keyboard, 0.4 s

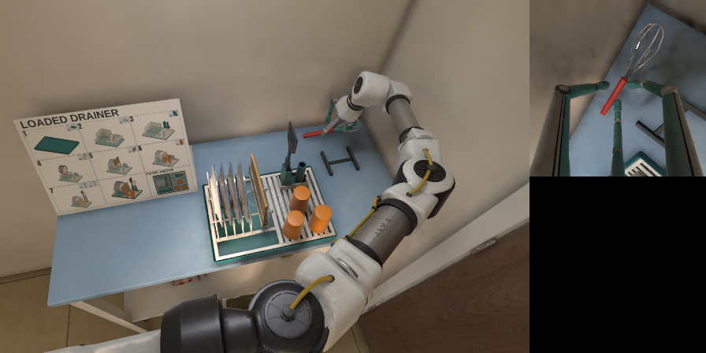R 275 856 762, -14 93 33, 24 35 -90, 38, tips 0 -25 199, 22 13 200, -22 13 199. Base. Camera 899, 4 84 54, 100 -5 0

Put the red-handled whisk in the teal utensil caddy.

> f18 x1
